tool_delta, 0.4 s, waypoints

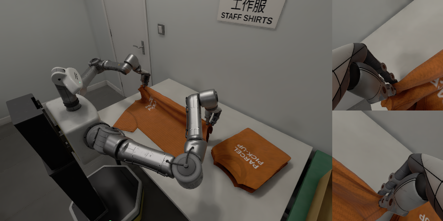R 235 642 684, -9 99 -9, 70 12 70, 0, tips 17 39 134, 26 53 135, 5 55 136, -11 51 132. L -176 643 1118, -9 99 -9, -71 -13 -69, 0, tips 17 -41 135, 27 -54 136, 3 -51 135, -11 -50 131. Base. Camera 792, -1 63 78, 100 2 0

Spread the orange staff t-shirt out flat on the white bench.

R499538526505500500500t506541479i493477488m500486492r500501500 L499462525495500500500t506458477i491524488m502511494r500498500
